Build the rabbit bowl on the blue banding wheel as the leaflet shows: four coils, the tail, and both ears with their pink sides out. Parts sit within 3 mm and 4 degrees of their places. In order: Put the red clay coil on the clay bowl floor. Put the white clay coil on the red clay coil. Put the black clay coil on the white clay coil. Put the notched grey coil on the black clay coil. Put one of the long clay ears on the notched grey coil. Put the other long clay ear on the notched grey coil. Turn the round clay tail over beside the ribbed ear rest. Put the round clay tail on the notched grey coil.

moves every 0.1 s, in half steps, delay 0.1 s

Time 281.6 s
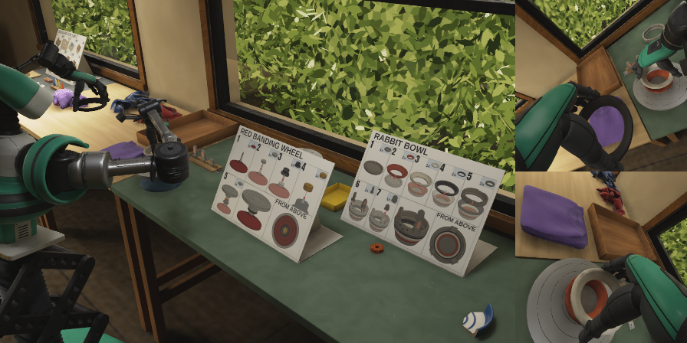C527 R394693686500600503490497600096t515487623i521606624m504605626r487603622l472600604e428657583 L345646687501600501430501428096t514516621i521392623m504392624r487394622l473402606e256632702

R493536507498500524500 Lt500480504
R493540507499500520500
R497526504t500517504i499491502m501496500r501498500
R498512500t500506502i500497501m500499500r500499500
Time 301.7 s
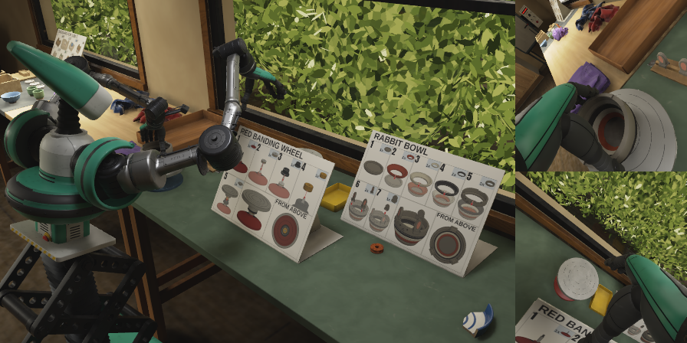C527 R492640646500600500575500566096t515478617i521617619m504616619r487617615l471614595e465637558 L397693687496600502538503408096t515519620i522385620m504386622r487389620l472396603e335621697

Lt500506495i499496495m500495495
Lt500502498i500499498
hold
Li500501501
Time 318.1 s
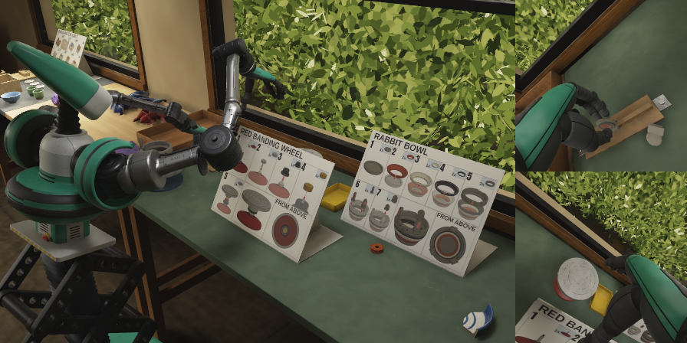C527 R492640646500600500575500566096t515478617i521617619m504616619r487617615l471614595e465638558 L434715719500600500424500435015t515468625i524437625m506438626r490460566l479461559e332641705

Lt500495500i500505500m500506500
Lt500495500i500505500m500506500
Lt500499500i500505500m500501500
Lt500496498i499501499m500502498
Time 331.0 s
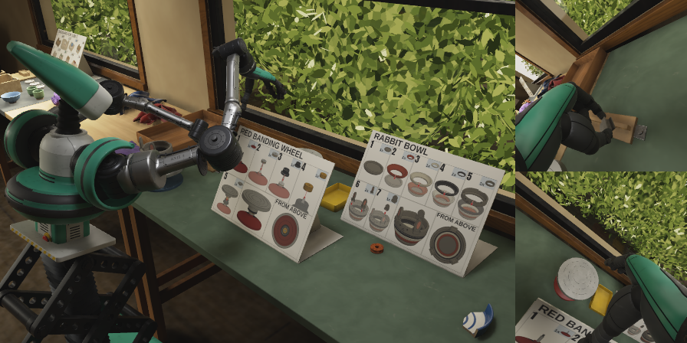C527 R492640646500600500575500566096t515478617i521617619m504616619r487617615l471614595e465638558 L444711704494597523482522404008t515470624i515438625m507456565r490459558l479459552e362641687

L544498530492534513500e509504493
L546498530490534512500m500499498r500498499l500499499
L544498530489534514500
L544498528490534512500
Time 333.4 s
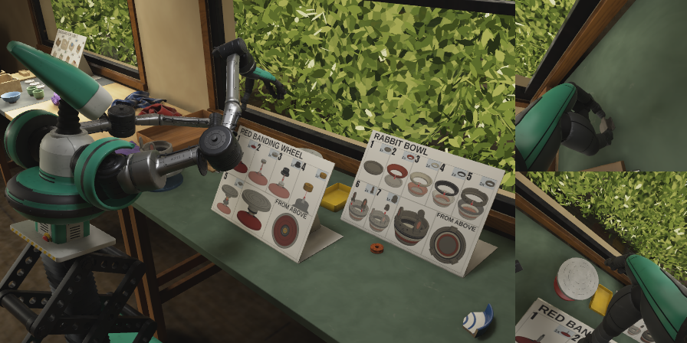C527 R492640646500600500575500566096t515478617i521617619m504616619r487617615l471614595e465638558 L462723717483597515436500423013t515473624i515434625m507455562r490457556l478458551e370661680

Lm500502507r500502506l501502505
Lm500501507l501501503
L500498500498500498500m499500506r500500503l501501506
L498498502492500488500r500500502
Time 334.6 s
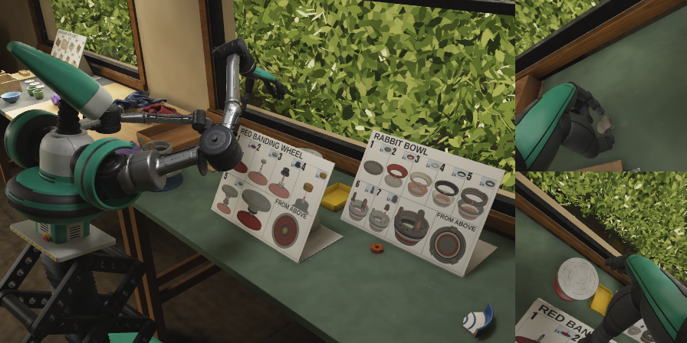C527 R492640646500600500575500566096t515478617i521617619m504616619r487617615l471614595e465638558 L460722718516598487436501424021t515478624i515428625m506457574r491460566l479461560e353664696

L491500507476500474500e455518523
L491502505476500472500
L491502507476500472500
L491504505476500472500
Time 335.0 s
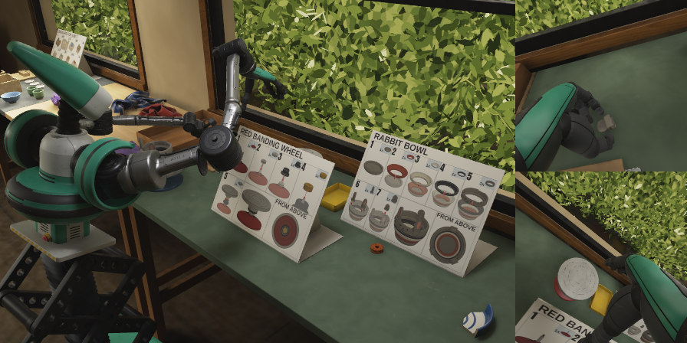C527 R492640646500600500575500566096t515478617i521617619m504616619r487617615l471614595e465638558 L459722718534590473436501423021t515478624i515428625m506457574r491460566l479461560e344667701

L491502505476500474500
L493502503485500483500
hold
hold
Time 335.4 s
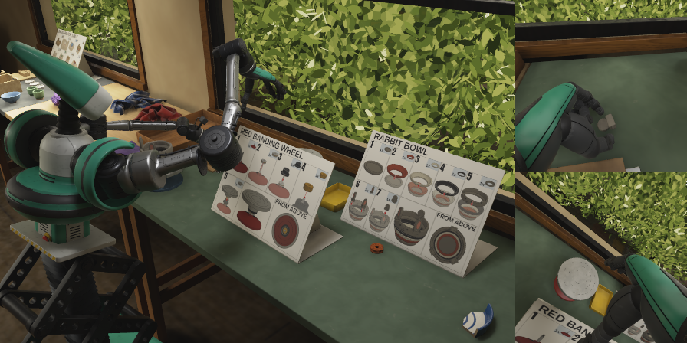C527 R491640646500600500575500566096t515478617i521617619m504616619r487617615l471614595e465638558 L458722719546580462436500423021t515478624i515428625m506457574r491460566l479461560e337673702

hold
L504504503
L505510505
L505512505
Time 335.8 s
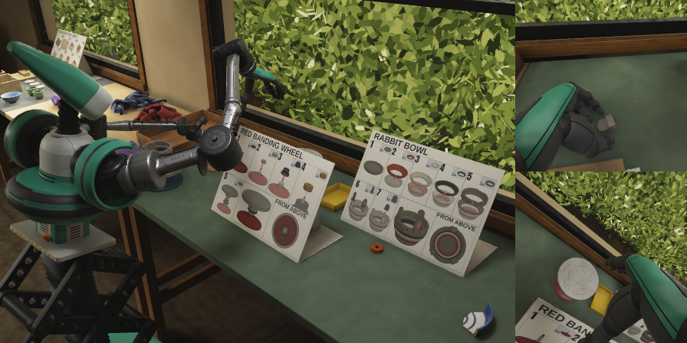C527 R491640646500600500575500566096t515478617i521617619m504616619r487617615l471614595e465638558 L459723719546580462436500423021t515478624i515428625m506457574r491460566l479461560e337673702

L502510500
L500508500
Lt499500501
hold
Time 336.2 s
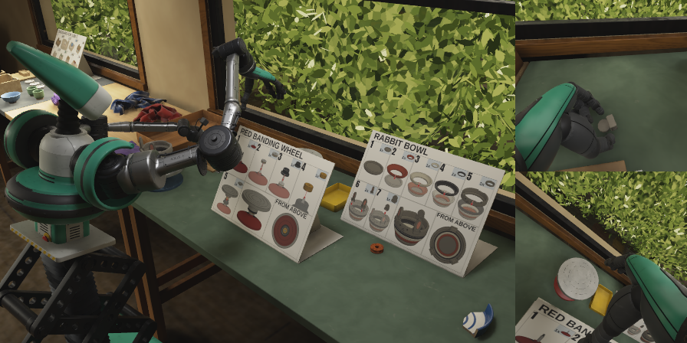C527 R491640646500600500575500566096t515478617i521617619m504616619r487617615l471614595e465638558 L459724720546580462436500423021t516478624i515428625m506457574r491460566l479461560e338674702

Lt499499500i500502500
Lt499495500i500505500
hold
Li499505500
Lt498495500i499505500
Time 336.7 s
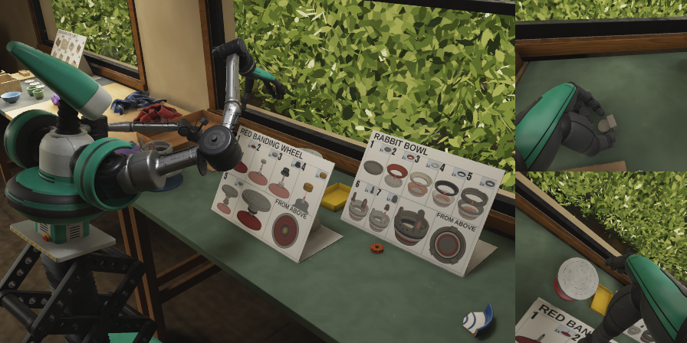C527 R491640646500600500575500566096t515478617i521617619m504616619r487617615l471614595e465638558 L459724720546580462436500423017t517476625i516431625m506457574r491460566l479461560e338674702

Lt498495500i500505500
Lt498495500i500506500
Lt498495500i500507500
Lt498494500i500507500
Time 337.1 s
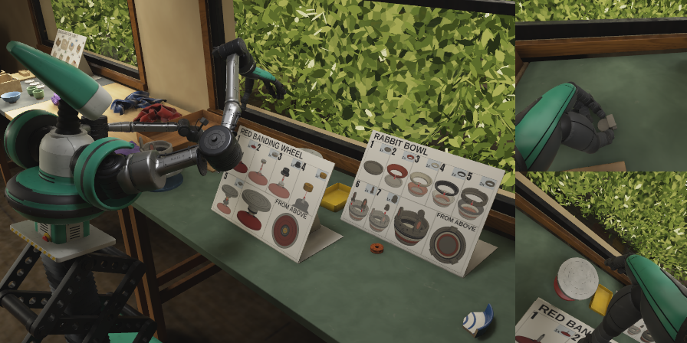C527 R491640646500600500575500566096t515478617i521617619m504616619r487617615l471614595e465638558 L459724720547580462436501423011t517472625i515435626m506457574r491460566l479461560e338674702

Lt498497499i500504499
Lt499493497i501508497m500500499r500500499l500500499
Lt500488496i502512496m500500497r500500497l501500497
L500504498t500486496i502512496
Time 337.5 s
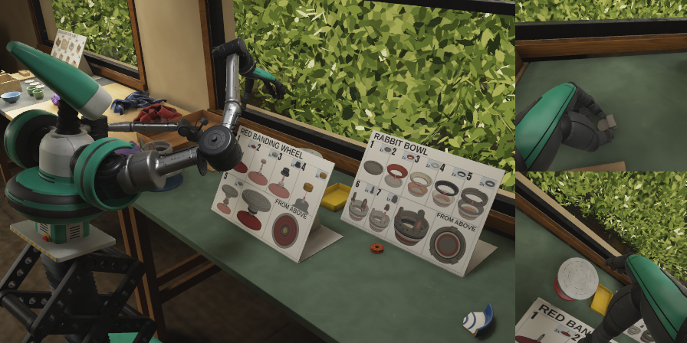C527 R491640646500600500575500566096t515478617i521617619m504616619r487617615l471614595e465638558 L459724720547580462436501423009t517471625i515438626m506457574r491460566l479461560e338674702

L500484498m500500497r500500497l501500497
L500464498502502500500m500500497r500500497l500500497
L500458498510506504500t500490497i501510497m500500497
L501472496521512510500t500493498i501506498m500500497r499500497l500500498e508470503
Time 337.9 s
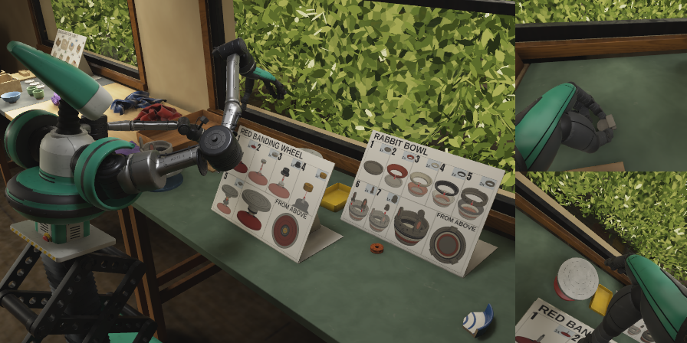C527 R492640646500600500575500566096t515478617i521617619m504616619r487617615l471614595e465638558 L459721720546580462436501423007t516470624i516438626m506456570r491460562l479461556e338673702

L503484494528516513500t500494499i501505499m500500497r499499498l500499498
L503490496532518514500l500499499
L503494494532518514500r500498500l500499500
L503494496532518514500i500506498
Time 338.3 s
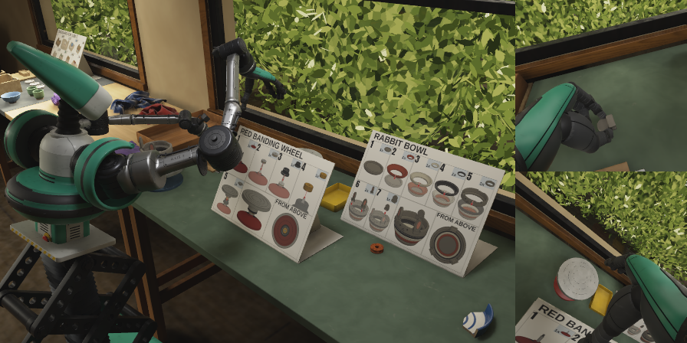C527 R491640646500600500575500566096t515478617i521617619m504616619r487617615l471614595e465638558 L459717719537589472428508431008t516470625i516437626m506456566r490460559l479460553e340668702

L501494494530518513500
L501494494530518513500
L501494494532518514500
L503494494532518514500
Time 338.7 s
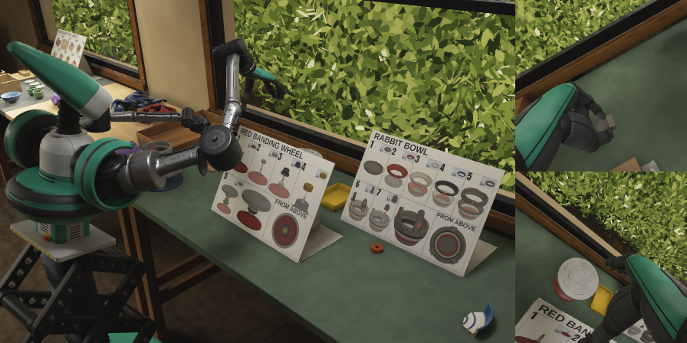C527 R491640646500600500575500566096t515478617i521617619m504616619r487617615l471614595e465638558 L459717719525596489419515443008t516470625i515438626m506456566r490458559l478460554e342665702

L503494494532518514500
L503496494532518514500e515478495
L501496496532516514500
L501496496532516514500
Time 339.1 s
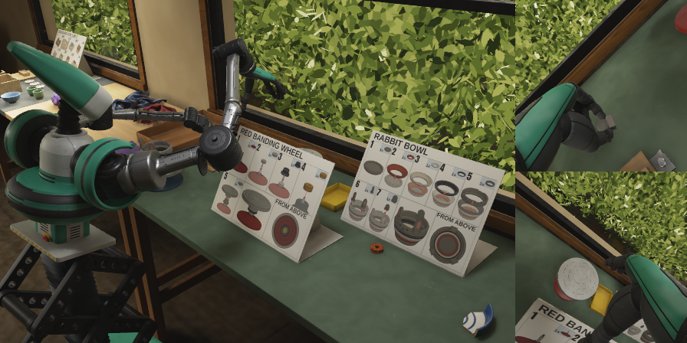C527 R492640646500600500575500566096t515478617i521617619m504616619r487617615l471614595e465638558 L460716719516598508411518457008t516470625i515438626m506456566r490458559l478460554e345661701

L501496492532518514500
L501498492532518514500
L501498494532518514500
L501498496532518514500
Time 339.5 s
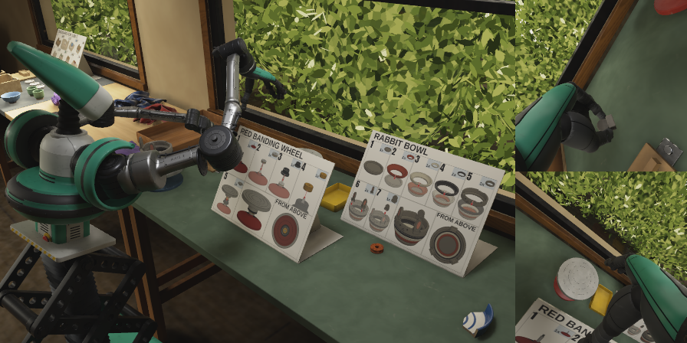C527 R492640646500600500575500566096t515478617i521617619m504616619r487617615l471614595e465638558 L460715718509595528405517472008t516470625i515438626m506456566r490458559l478460554e348658700

L501498494532518514500
L499500494532518514500
L499500494530518513500e509484493
L501500496530518513500
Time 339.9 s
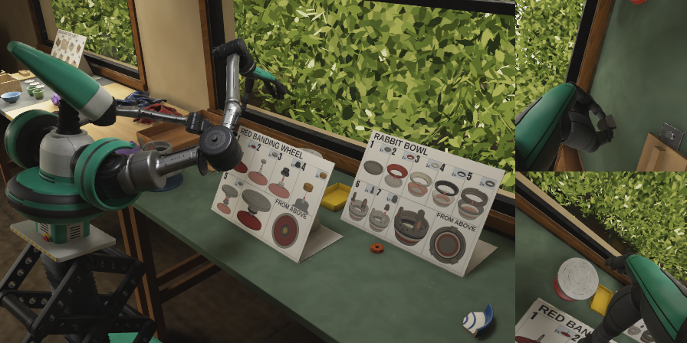C527 R492640646500600500575500566096t515478617i521617619m504616619r487617615l471614595e465638558 L460715718505588548402513488008t516470625i515438626m506456566r490458559l478460554e350656699

L501500496532518514500
L499504496532516514500
L499512494527514511500
L501518496519510507500t502493498m500500501
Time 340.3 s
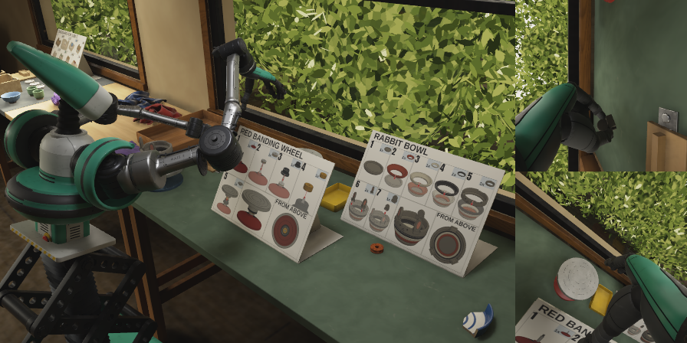C527 R491640646500600500575500566096t515478617i521617619m504616619r487617615l471614595e465638558 L460715718505575565400504502008t516470625i515438626m506456566r490458559l478460554e352654697

L500516498511506504500
hold
Lt500494499
hold
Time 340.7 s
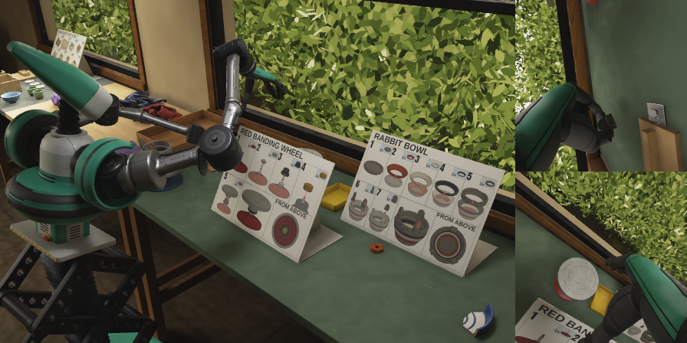C527 R492640646500600500575500566096t515478617i521617619m504616619r487617615l471614595e465638558 L460718718505569572400500507008t518469624i515437626m506456567r490458559l478460554e353655696

hold
Le505484497
Le512464490
L500496500e517452485
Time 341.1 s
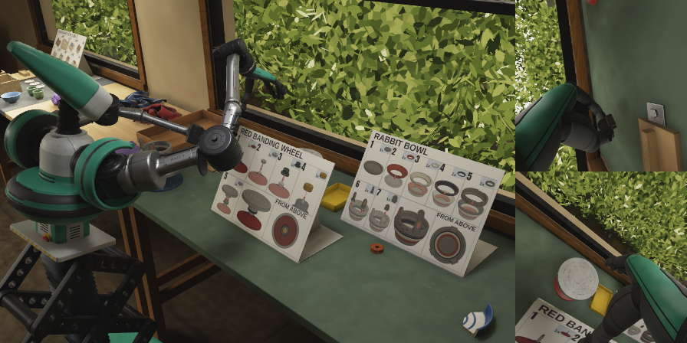C527 R491640646500600500575500566096t515478617i521617619m504616619r487617615l471614595e465638558 L460718718505569572400500507008t517470625i515437626m506456567r490458559l478460554e353654696

Le516448480
Le521450475
L500496500e521454473
L500496500t499494498e514468480
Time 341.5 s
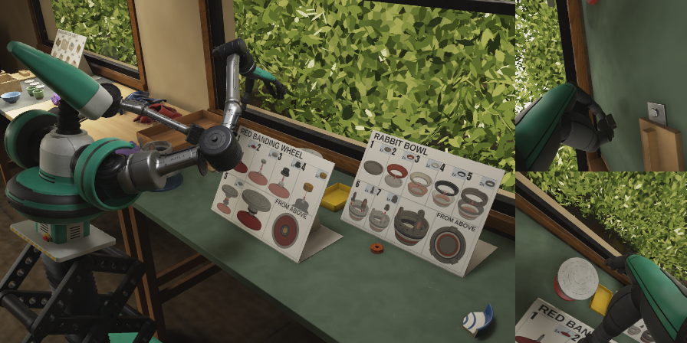C527 R492640646500600500575500566096t515478617i521617619m504616619r487617615l471614595e465638558 L460718717506569572400500507008t517470625i515437626m506456567r490458559l478460554e357644693

hold
hold
hold
hold
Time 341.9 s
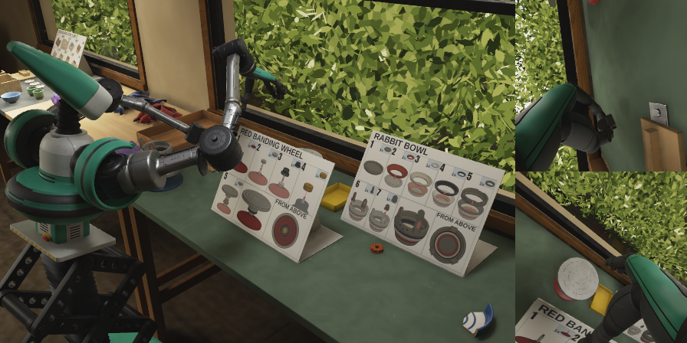C527 R492640646500600500575500566096t515478617i521617619m504616619r487617615l471614595e465638558 L460717717505569572400500507008t517470624i515437626m506456567r490458559l478460554e359640690

hold
L498512500514500500500e506520501
L498524498527500499500e510536500
L499530494525500498500e510542500
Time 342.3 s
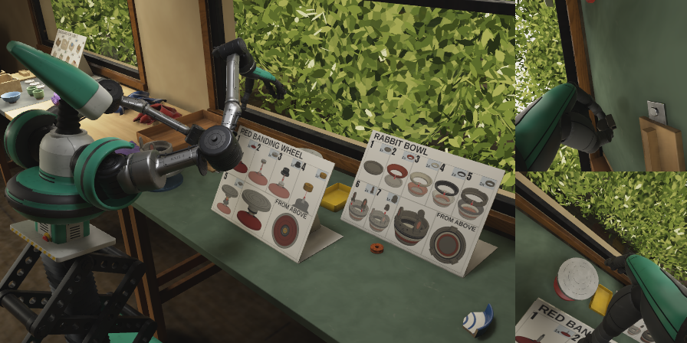C527 R491640646500600500575500566096t515478617i521617619m504616619r487617615l471614595e465638558 L460719718505565576400499507008t516470624i515437626m506456567r490458559l478460554e359641690

L501522496t500495499i501505499e504532503
L500512500t500498500i500502500e502520502
Lt500501500i500499500
Lt500501500i500499500
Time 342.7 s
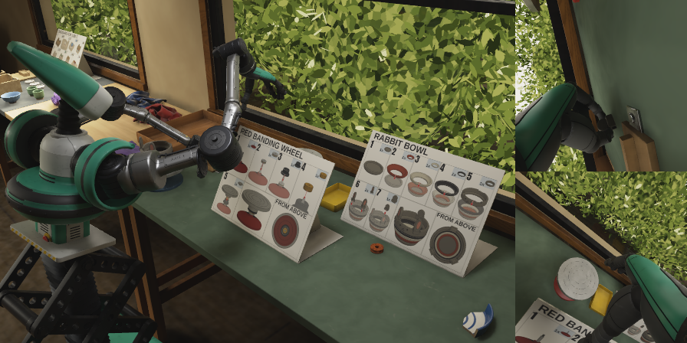C527 R492640646500600500575500566096t515478617i521617619m504616619r487617615l471614595e465638558 L460723717506559581400500507009t516470625i515436626m506456567r490458559l478460554e360648690

Lt500502500i500498500
Lt500502500i500498500
Lt500505500i500494500m500500501r500500501l500500501
Lt499507500i499493500m500500502r500500502l500501502
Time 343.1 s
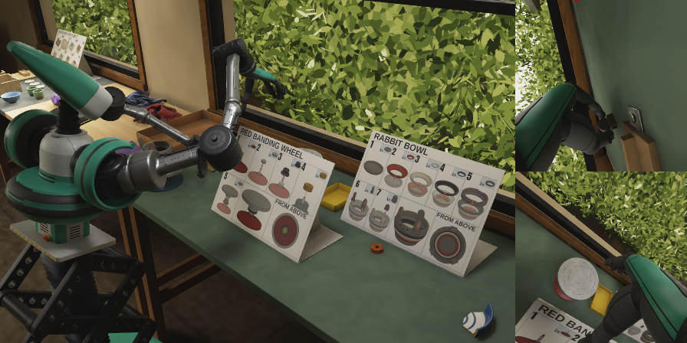C527 R492640646500600500575500566096t515478617i521617619m504616619r487617615l471614595e465638558 L460723717506559581400500507012t516473625i515434626m506456567r490458559l478460554e360648690

Lm500500502l500501504
Lm500500502r500500502l501501504
Lm500500502r500500502
Lm500500502r500500502
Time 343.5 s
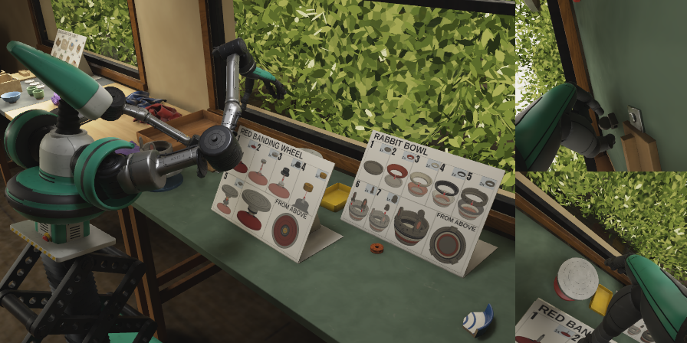C527 R492640646500600500575500566096t515478617i521617619m504616619r487617615l471614595e465638558 L460722717506559581400500507022t516479625i515428626m506456570r490458562l479461558e360648690

Lm500500502r500500502l500500501
Lm500500502l500500501
L498496500m500500502r500501502
L498472500m500500502e488494510
L498446498m500500502e476496520
L500442498496494497500r500501501e479502519
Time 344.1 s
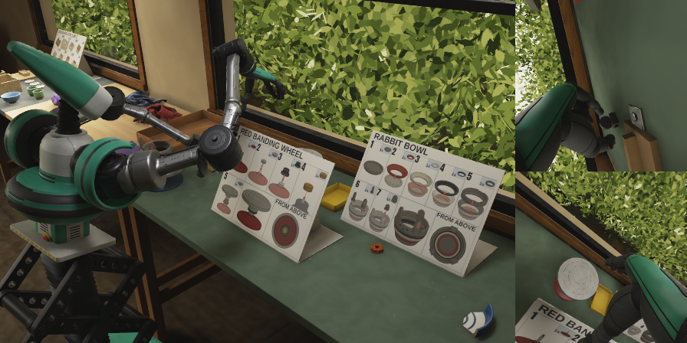C527 R492640646500600500575500566096t515478617i521617619m504616619r487617615l471614595e465638558 L460721717506559581400500507022t516479625i514427626m507457573r490459565l479461559e359648691

L498456498491486494500e485514514
L500476498486476489500e497524506
L502488500482472487500
L502496500480468484500
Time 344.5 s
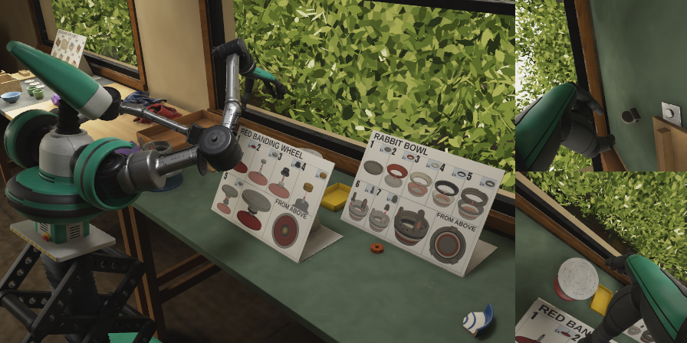C527 R491640646500600500575500566096t515478617i521617619m504616619r487617615l471614595e465638558 L460711717501563578400504498022t516479625i514427626m507457574r490460566l479461559e356650694

L502494502480468484500
L500494500480468484500
L500494502480468484500
L502496500480468484500
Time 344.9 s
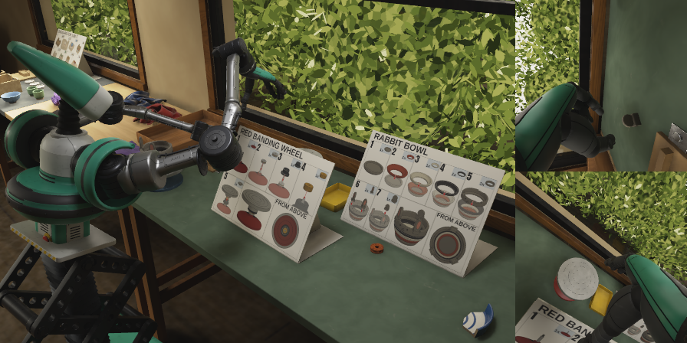C527 R492640646500600500575500566096t515478617i521617619m504616619r487617615l471614595e465638558 L460711717492574567404513475022t516479625i514427626m507457574r490460566l479461559e358653692

L502496500480468484500
L500496500480468486500
L500494502480468484500
L500494502480468484500
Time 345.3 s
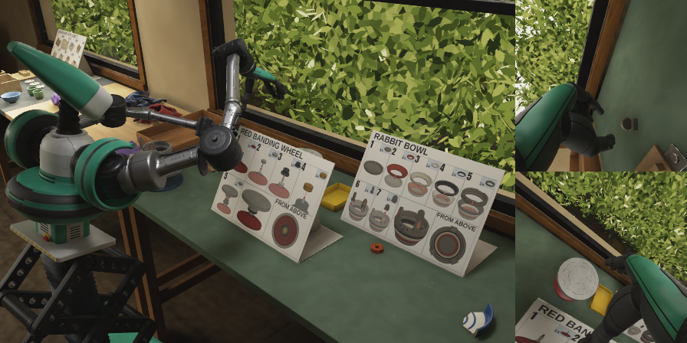C527 R492640646500600500575500566096t515478617i521617619m504616619r487617615l471614595e465638558 L460711717487583553414517452022t516479625i514427626m507457574r490460566l479461559e361655690

L499496504480468484500e513500486
L500496502480468484500
L500494502480468484500
L498496502480468484500
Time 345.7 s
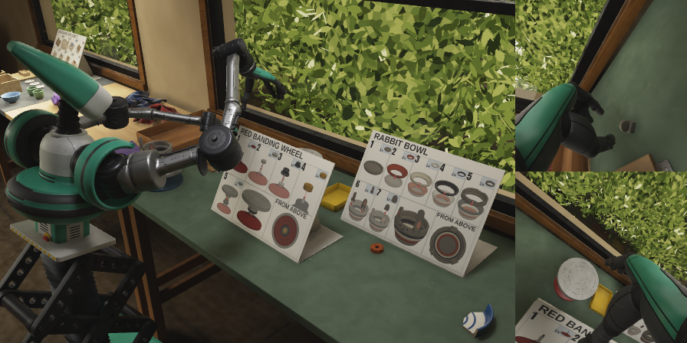C527 R491640646500600500575500566096t515478617i521617619m504616619r487617615l471614595e465637558 L460710717486591538429517432022t516479625i514427626m507457574r490460566l479461559e363655688

L497496504480468484500
L500496502480468484500
L498496502480468486500
L498496502480468486500
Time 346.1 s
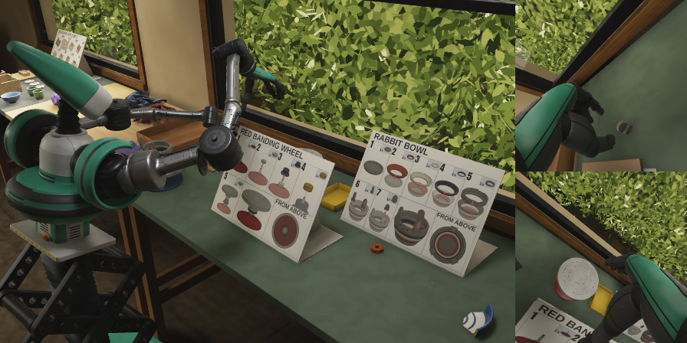C527 R492640646500600500575500566096t515478617i521617619m504616619r487617615l471614595e465638558 L459710717489597522447513416022t516479625i514427626m507457574r490460566l479461559e365657686

L498498502480468484500
L498498502480468484500
L496498501480470484500
L498496502488480490500
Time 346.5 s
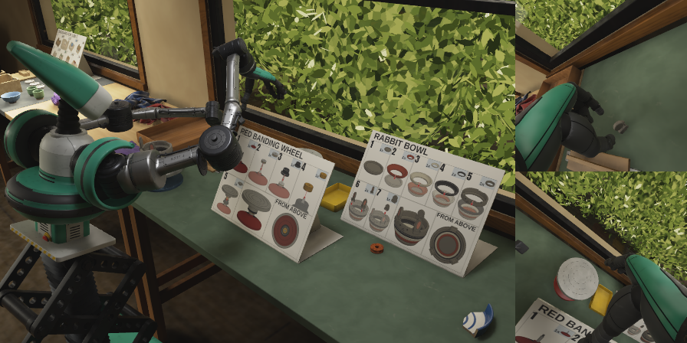C527 R492640646500600500575500566096t515478617i521617619m504616619r487617615l471614595e465637558 L459710717496600506469504405022t516479625i514427626m507457574r490460566l479461559e367658684

hold
hold
hold
Li501499500m500500501
Lt499508501i501490501m499499510
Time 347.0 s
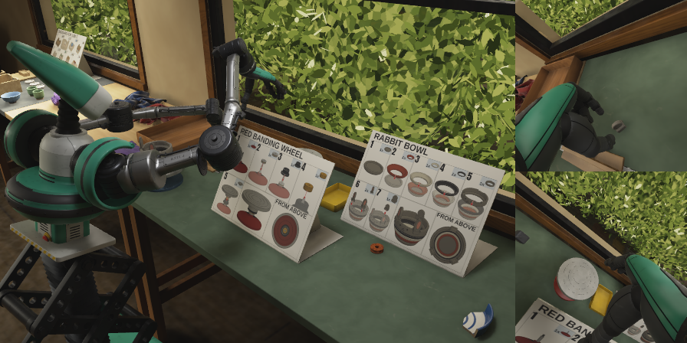C527 R492640646500600500575500566096t515478617i521617619m504616619r487617615l471614595e465637558 L459709717500600500477500403022t516479625i514427626m507457574r490460566l479461559e367658683

Lt499519501i501479501m498485535
Lt500528499i504476499m498458547
Lt500525497i506480497m500446537
Li507487497m502455515
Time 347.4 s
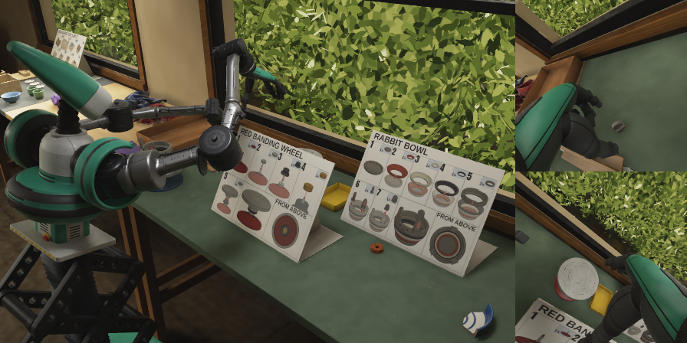C527 R492640646500600500575500566096t515478617i521617619m504616619r487617615l471614595e465637558 L459709717500600500477500403058t515497626i516407627m505442610r490460566l479461559e367658683

Lm502474502
hold
hold
hold
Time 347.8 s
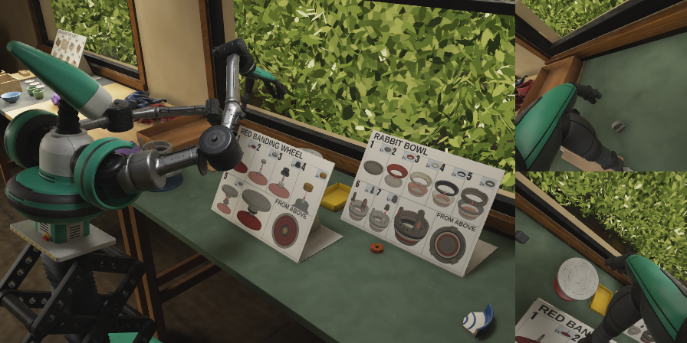C527 R492640646500600500575500566096t515478617i521617619m504616619r487617615l471614595e465637558 L459709717500600500477500403096t515512623i523394624m506395626r490460566l479461559e367658683

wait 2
L503498507500488500500t500491502i500509502m500504500
L504498511500476500500t500485502i500514502m500510500
L505498507500480500500t500485501i500514501m500512500
L502498502t500489500i500510500m500512500
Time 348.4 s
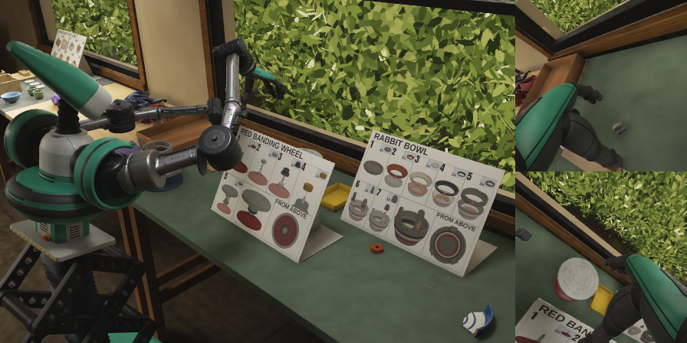C527 R491640646500600500575500566096t515478617i521617619m504616619r487617615l471614595e465637558 L460709718500600500485500401088t515504625i523403626m506398625r490460566l479461559e370658679

Lt500491500i500509500m500512500
Lt500489500i500510500m500512500
Lt500489500i500510500m500512500
Lt500490500i500510500m500512500
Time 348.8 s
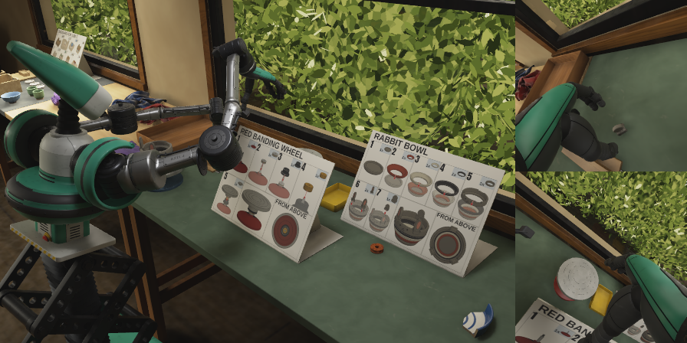C527 R491640646500600500575500566096t515478617i521617619m504616619r487617615l471614595e465637558 L460709718500600500488500401059t515490625i523417626m506414625r490460566l479461559e372658677

Lt500491500i500512500m500512500
Lt500491500i500507500m500511500
Lt500496500i500507500m500506500
Lt500496500m500504500
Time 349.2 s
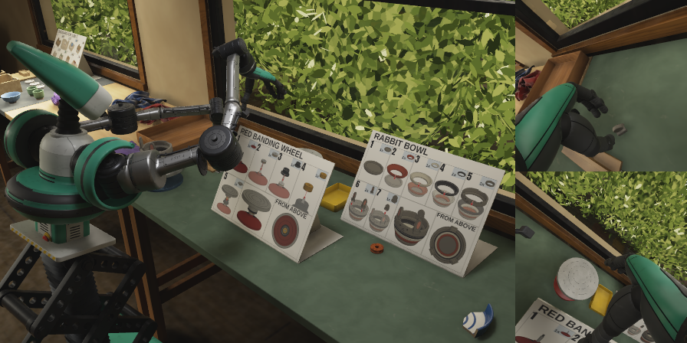C527 R492640646500600500575500566096t515478617i521617619m504616619r487617615l471614595e465637558 L460709718500600500488500401033t515478625i523430626m506430626r490460566l479461559e372658677

L500504500t501496499i500504499m500502499
L500526500500498500500t500498500i500501500m500501500
L500550500500496500500t500499500i500499500
L500556500
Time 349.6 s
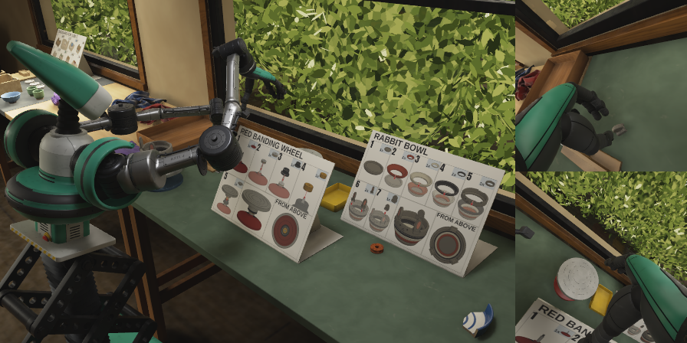C527 R491640646500600500575500566096t515478617i521617619m504616619r487617615l471614595e465637558 L460711718500600500489500401024t515473624i523434625m506434625r490460566l479461559e372659677

L502544500
L500524500
L500510500
hold
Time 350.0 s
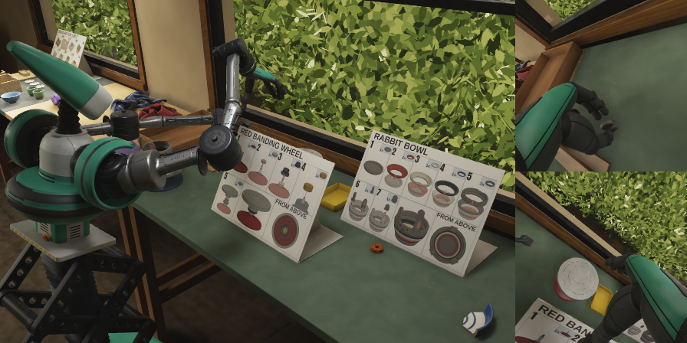C527 R492640646500600500575500566096t515478617i521617619m504616619r487617615l471614595e465638558 L460720718500600500490500400025t515473625i523433626m506433626r490460566l479461559e374663674

Lt500496500i500504500m500503500
Lt500494500i500506500m500506500
Lt500494500i500506500
Lt500494500i500507500m500506500
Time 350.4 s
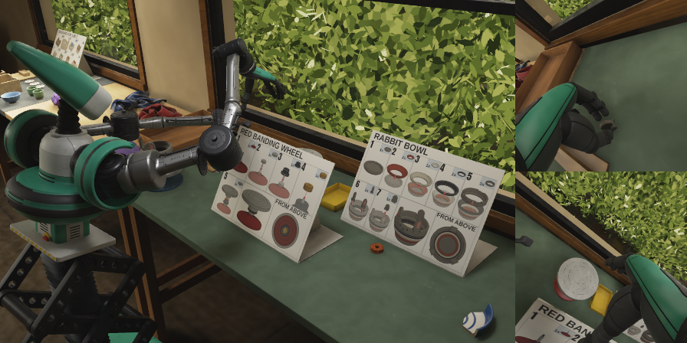C527 R492640646500600500575500566096t515478617i521617619m504616619r487617615l471614595e465637558 L460721719500600500490500401019t515470625i523436626m506436626r490460566l479461559e374663673

Lt500495500i500506500m500506500
Lt500495500i500507500m500506500
Lt500494500i500507500m500506500
Lt500497499i500503499m500502499
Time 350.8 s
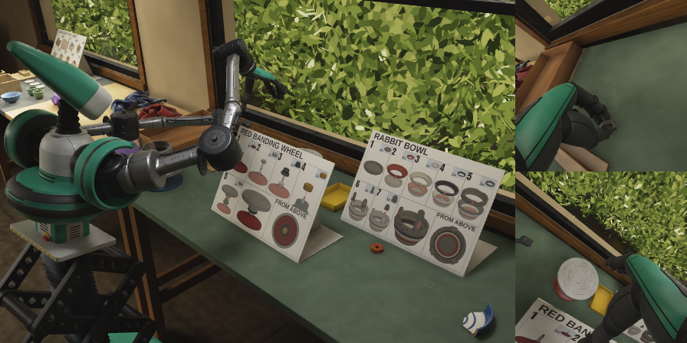C527 R492640646500600500575500566096t515478617i521617619m504616619r487617615l471614595e465637558 L460720719500600500490500400006t515464625i524443626m506443626r490460566l479461559e374663673

Lt501491496i499505497m500503497r500500499l500500499
Lt501484494i498507496m499506496r500500497l500500497
L498498500t502480493i498507496m499508496l501500497
L498486498t502482493i498508496r500500497
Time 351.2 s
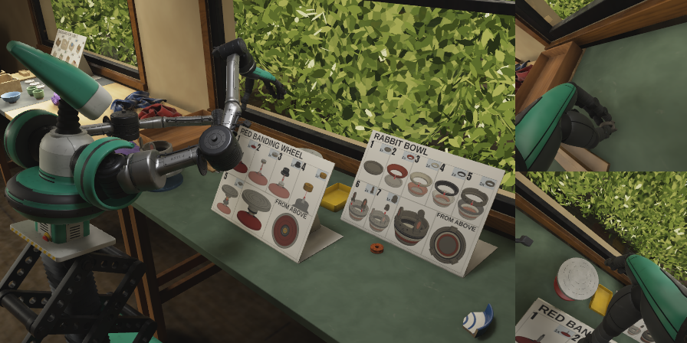C527 R492640646500600500575500566096t515478617i521617619m504616619r487617615l471614595e465638558 L460721719500600500490500400004t515463624i524446626m506444625r490460565l479461558e374663673

L500470500i498509496m500509496r500500497l501499498
L500456500i498510496r500500497l501500498
L498452500r500500497l500500498
L498466500r500500497l500500498
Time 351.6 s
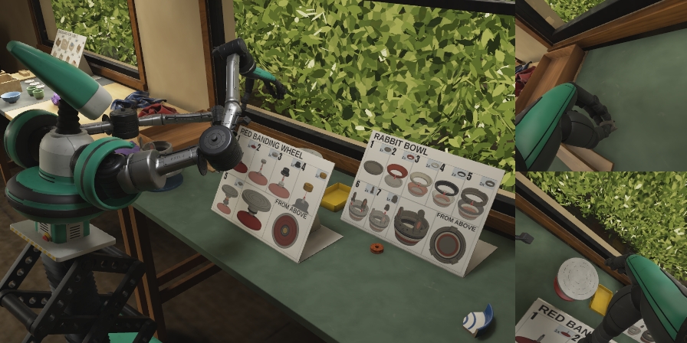C527 R492640646500600500575500566096t515478617i521617619m504616619r487617615l471614595e465637558 L460716719500600500490500400003t515462624i524445626m507444625r490460561l479460555e373661675

L498486500
Lt503483494r500499498l500499498
hold
hold
